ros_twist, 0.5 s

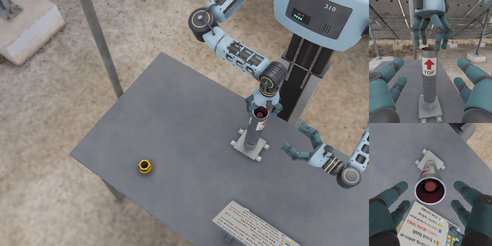R 376 1 327, 0 0 -100, -64 77 0, 73, tips 19 -44 131, 19 45 131, -19 45 131, -19 -45 131. L 394 153 305, -13 -99 0, -99 13 0, 85, tips 18 50 131, 19 -51 131, -19 -51 131, -19 50 131. Base. Camera 1036 175 1477, -35 -29 -89, -59 81 -3

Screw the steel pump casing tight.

right_twist: {linear: {x: -0.001, y: -0.001, z: -0.034}, angular: {x: 0.00, y: 0.00, z: 0.00}}
right_gripper: {position: 0.043}
right_thumb: {thumb_x: 0.000, thumb_y: 0.022, thumb_z: 0.000}
right_index: {index_x: 0.000, index_y: -0.022, index_z: 0.000}
right_middle: {middle_x: 0.000, middle_y: -0.023, middle_z: 0.000}
right_ring: {ring_x: 0.000, ring_y: 0.023, ring_z: 0.000}
left_twist: {linear: {x: 0.000, y: 0.000, z: 0.000}, angular: {x: 0.00, y: 0.00, z: 0.00}}
left_gripper: {position: 0.085}
left_thumb: {thumb_x: 0.000, thumb_y: 0.000, thumb_z: 0.000}
left_index: {index_x: 0.000, index_y: 0.000, index_z: 0.000}
left_middle: {middle_x: 0.000, middle_y: 0.000, middle_z: 0.000}
left_ring: {ring_x: 0.000, ring_y: 0.000, ring_z: 0.000}
cmd_vel: {linear: {x: 0.000, y: 0.000}, angular: {z: 0.000}}
